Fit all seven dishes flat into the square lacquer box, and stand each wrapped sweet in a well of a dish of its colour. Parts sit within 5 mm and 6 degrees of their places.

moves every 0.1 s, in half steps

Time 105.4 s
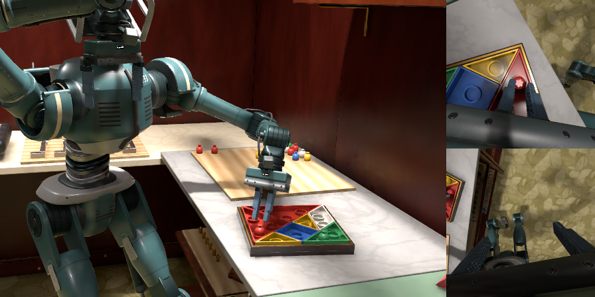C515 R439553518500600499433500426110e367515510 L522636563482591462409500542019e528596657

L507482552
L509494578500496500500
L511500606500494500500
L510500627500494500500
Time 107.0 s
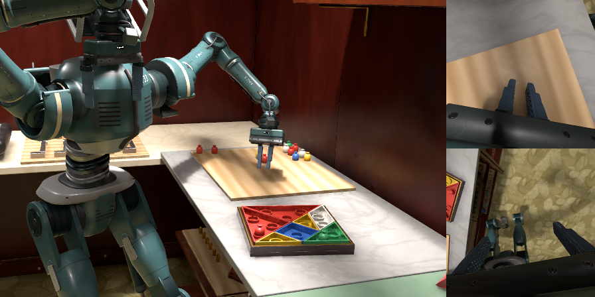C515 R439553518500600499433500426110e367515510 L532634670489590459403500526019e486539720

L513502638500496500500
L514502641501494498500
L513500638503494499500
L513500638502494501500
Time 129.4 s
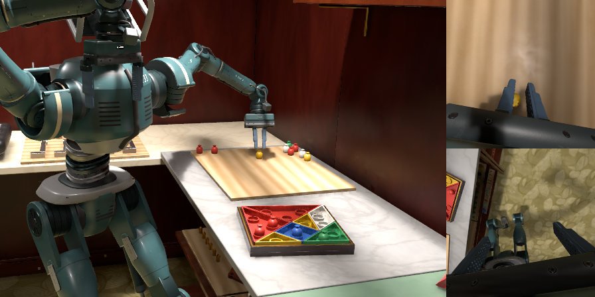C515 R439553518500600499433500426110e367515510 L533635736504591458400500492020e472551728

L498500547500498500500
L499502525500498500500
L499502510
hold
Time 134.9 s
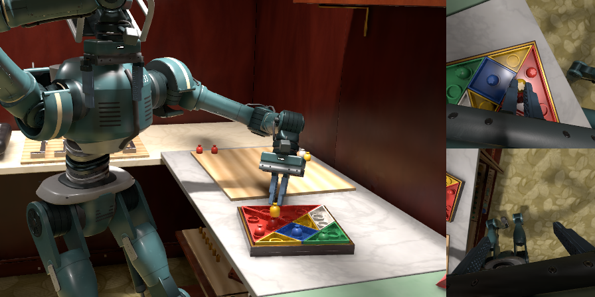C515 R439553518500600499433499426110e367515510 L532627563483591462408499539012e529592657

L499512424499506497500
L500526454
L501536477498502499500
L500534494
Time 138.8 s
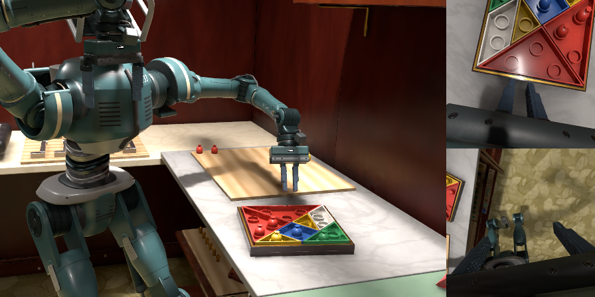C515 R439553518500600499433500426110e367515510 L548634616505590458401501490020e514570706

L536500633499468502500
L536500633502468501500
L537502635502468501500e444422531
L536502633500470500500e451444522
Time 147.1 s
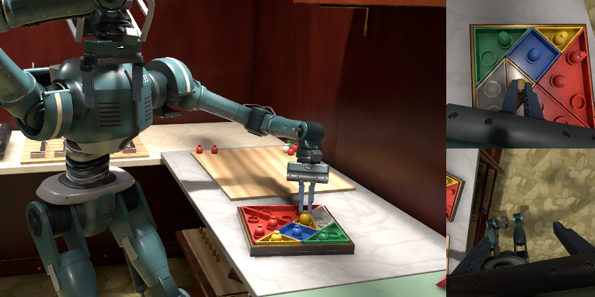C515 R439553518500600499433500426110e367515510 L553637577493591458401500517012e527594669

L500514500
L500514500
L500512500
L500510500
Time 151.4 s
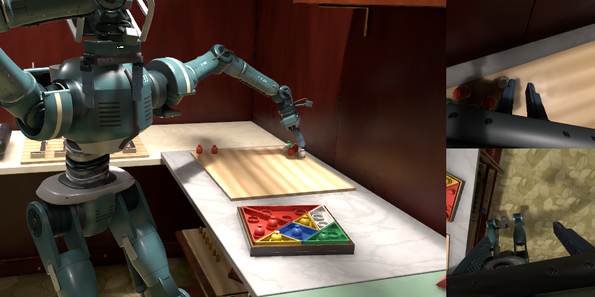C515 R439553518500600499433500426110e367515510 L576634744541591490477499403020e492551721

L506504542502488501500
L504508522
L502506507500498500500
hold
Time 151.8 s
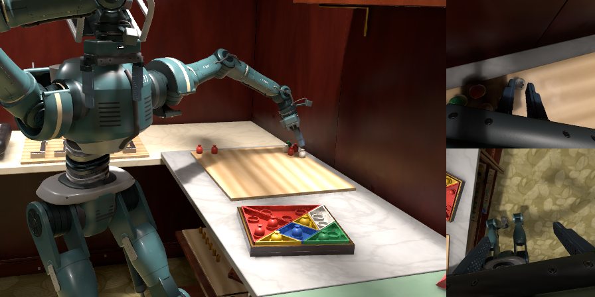C515 R439553518500600499433500426110e367515510 L576635750542591492483500402020e494554720

L500500500
hold
L500502500
L501508498
L501516496
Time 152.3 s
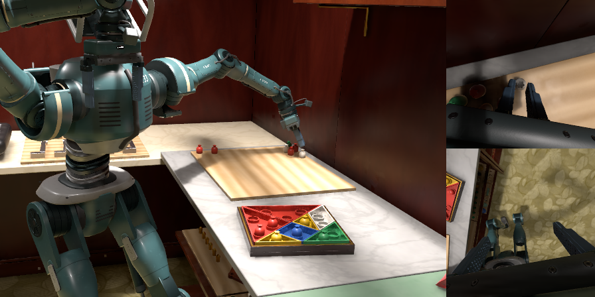C515 R439553518500600499433500426110e367515510 L576636750542591493483500401020e495554720

L503520499
L502520501
L500516500
L500510500
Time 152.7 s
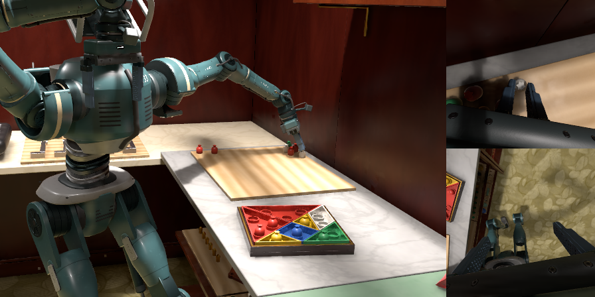C515 R439553518500600499433500426110e367515510 L577640749542591493483500401020e496556720

L500506500
L500502500
hold
hold
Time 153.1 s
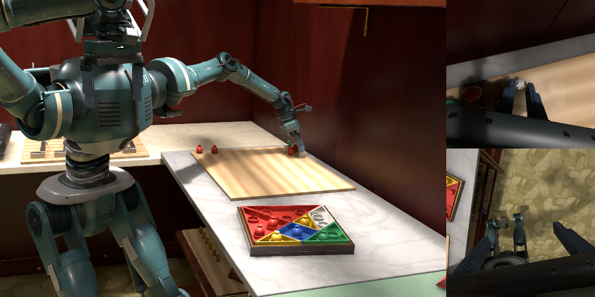C515 R439553518500600499433500426110e367515510 L577641749542591493483500401020e496556720

L500500500500500500481
hold
hold
hold
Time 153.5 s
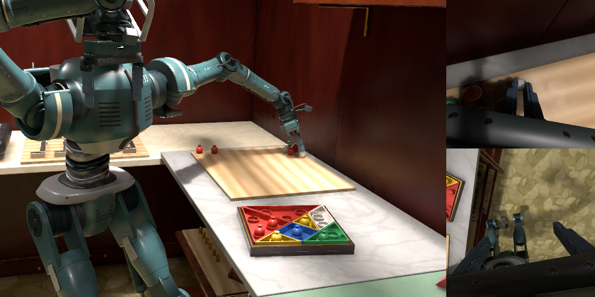C515 R439553518500600499433500426110e367515510 L577640749542591493483500401011e496556720

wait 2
L500490500
L500476500
L497456501
L498444499
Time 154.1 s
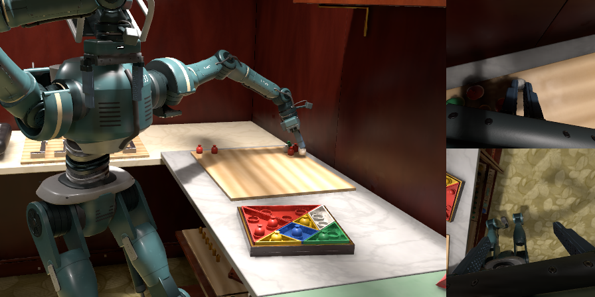C515 R439553518500600499433500426110e367515510 L577636749542591493483500401011e495554720

L497448489500504500500
L498464472500510500500
L496482446500520500500e479480506
L496494419500528500500e479484506
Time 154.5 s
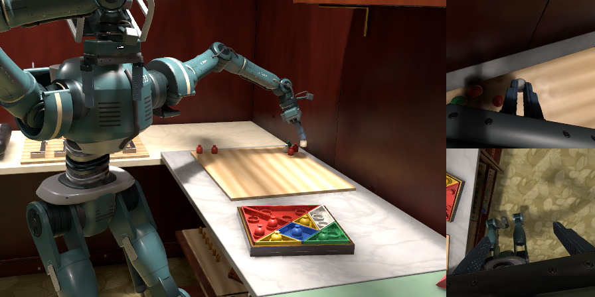C515 R439553518500600499433500426110e367515510 L576628743541591490475501403011e491548721

L494500393498538499500
L491500376500546500500
L490500365500548500500
L491500361500548500500
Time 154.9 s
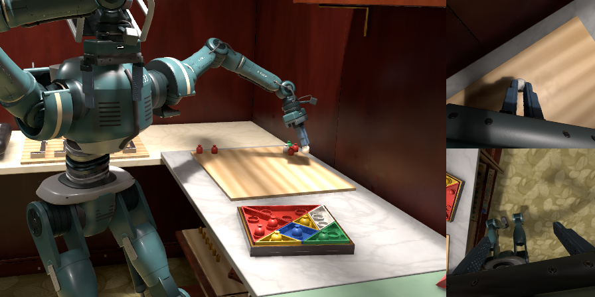C515 R439553518500600499433500426110e367515510 L575628718536591478447501415011e488544721

L491500361500550500500
L491500361498550499500
L489500360497550501500
L489500360499550502500
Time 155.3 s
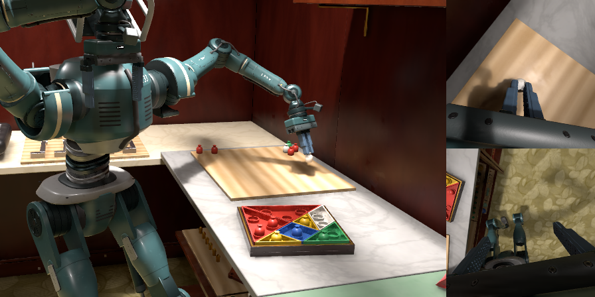C515 R439553518500600499433500426110e367515510 L573628688525591466420500440011e493545719

L491498363500548500500
L491498363500548500500
L491500363500550500500
L491500363498548499500
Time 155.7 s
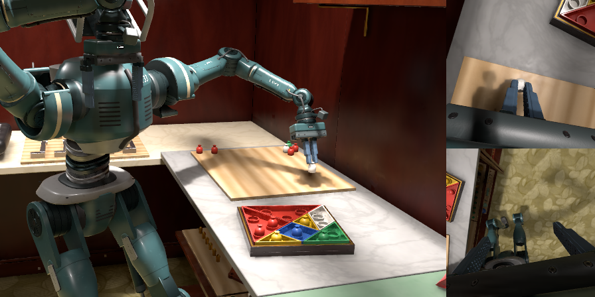C515 R439553518500600499433500426110e367515510 L571628659511591460404500473011e503553715

L489500360498548499500
L489498360498550499500
L491498361500550500500
L493500363501548498500e565580407
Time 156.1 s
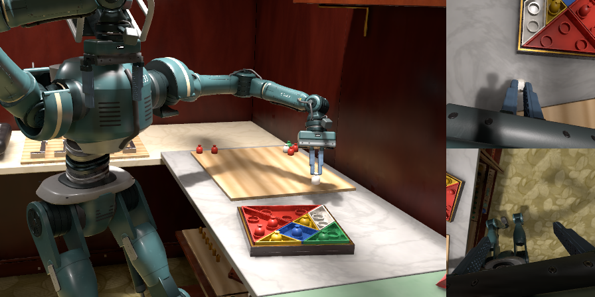C515 R439553518500600499433500426110e367515510 L569628629496591458400500509011e516572703

L489500360501548498500
L491498363501548498500
L490500367500548500500
L490500371500546500500
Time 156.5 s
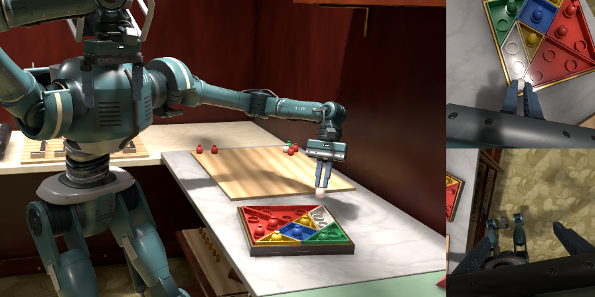C515 R439553518500600499433500426110e367515510 L568628600481591462410500544011e528584677

L490504392500538500500
L494510418499528497500
L497524449499518497500
L498536472500508500500
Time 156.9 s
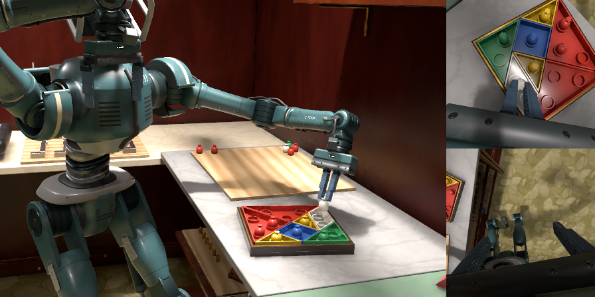C515 R439553518500600499433500426110e367515510 L566630582474591467422500563011e532586656

L499534489500502500500
L501526498
hold
L500504500
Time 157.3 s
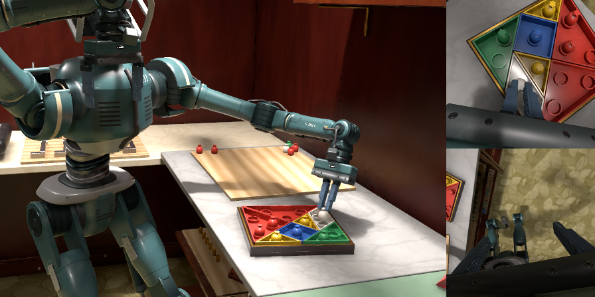C515 R439553518500600499433500426110e367515510 L566636581473591468423500564011e531587654

hold
hold
L503506499
L504512499
L504516501
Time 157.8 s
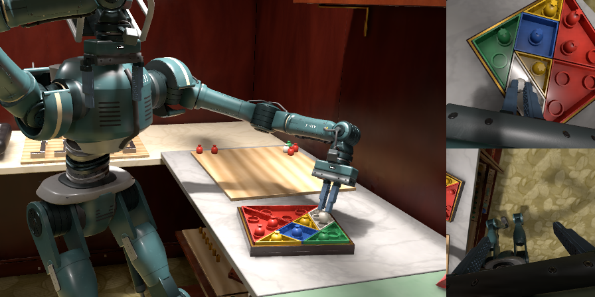C515 R439553518500600499433500426110e367515510 L567637580473591468423500564011e531588654

L502516501
L500514500
L500512500
L500508500
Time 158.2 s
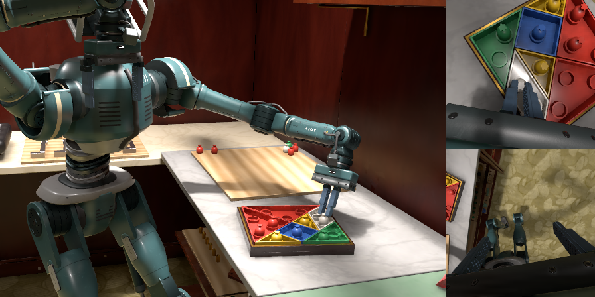C515 R439553518500600499433500426110e367515510 L567640580473591468423500564011e531589653

L500506500
hold
hold
L500502500500500500510
L500502500500500500508
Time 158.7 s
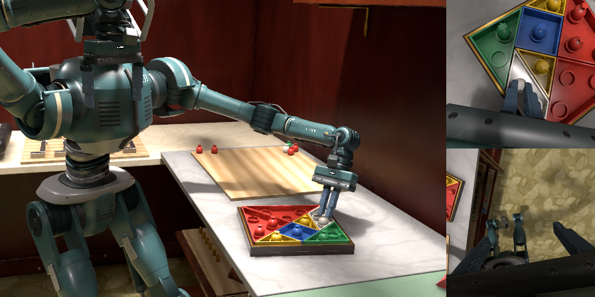C515 R439553518500600499433500426110e367515510 L567640580473591467423500564011e531589653

hold
hold
L500500500
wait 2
L500490500
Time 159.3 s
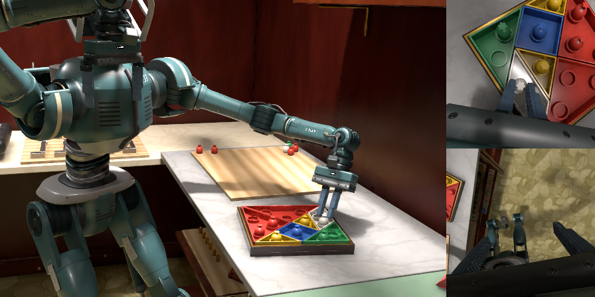C515 R439553518500600499433500426110e367515510 L567641580473591467423500564019e531589653

L499478502
L501470511500498500500
L500470521500494500500
L501480544500488500500
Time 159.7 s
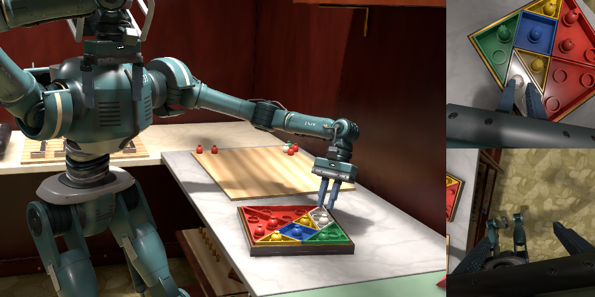C515 R439553518500600499433500426110e367515510 L567635584474591467421500561019e531587656

L499492571500480500500
L500500599499470502500
L500500620499464502500
L500502632499462502500
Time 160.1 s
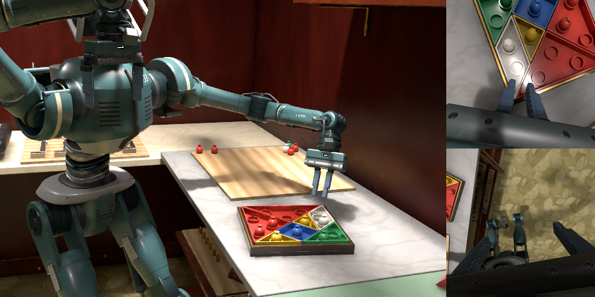C515 R439553518500600499433500426110e367515510 L567634606483591462409500542019e527585679

L500500634500460500500
L499500636500460500500
L499500636499460502500
L502500635499460502500
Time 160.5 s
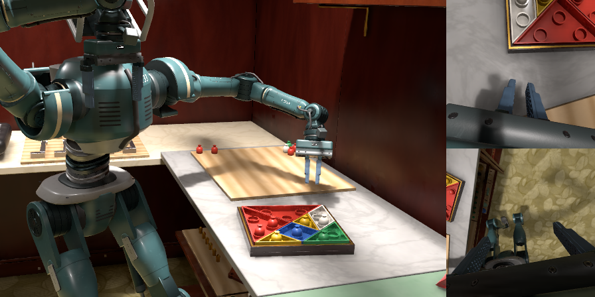C515 R439553518500600499433500426110e367515510 L566634634495591458401500513019e516572704

L502500635500460500500
L501502637500460500500e441406547
L501500637500458500500e442424536
L501500637500458500500
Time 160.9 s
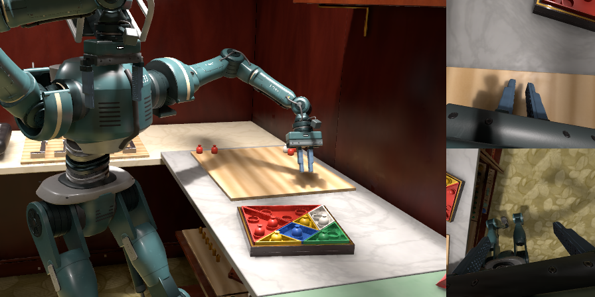C515 R439553518500600499433500426110e367515510 L566634663508590458401501483019e503552714

L501502637499460502500
L500502634499462502500
L500502634502460501500
L499500636502460501500
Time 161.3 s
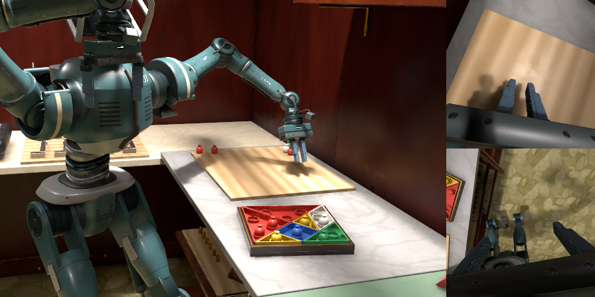C515 R439553518500600499433500426110e367515510 L566634692519591462411500455019e493544718

L499500636500460500500
L502500635500460500500
L502502635500460500500
L499502636502460501500
